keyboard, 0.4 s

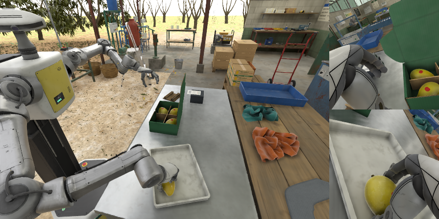R 4 649 392, 0 100 0, 67 0 74, 62, tips 12 11 134, 26 91 136, 7 88 135, -11 46 60. L -105 459 1062, 28 93 -22, -96 26 -13, 75, tips 11 -6 134, 26 -97 136, 7 -96 135, -11 -44 71. Base. Camera 679, 0 55 84, 100 1 0

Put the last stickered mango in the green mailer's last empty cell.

R> r58 w8 x15 thumb -1 -1 0
